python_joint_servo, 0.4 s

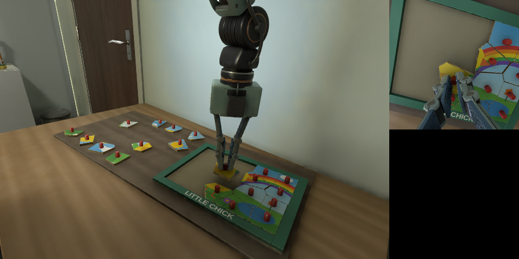R joints 23 49 5 95 -6 36 -54, 528 -174 799, 0 1 -100, 63 -78 -1, 10. Torso joints 359. Base. Camera 168 -403 1061, 67 62 -41, 69 -72 4
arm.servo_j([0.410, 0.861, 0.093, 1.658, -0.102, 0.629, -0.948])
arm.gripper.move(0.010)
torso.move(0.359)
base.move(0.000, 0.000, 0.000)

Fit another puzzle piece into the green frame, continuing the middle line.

arm.servo_j([0.419, 0.898, 0.094, 1.644, -0.116, 0.598, -0.976])
arm.gripper.move(0.000)
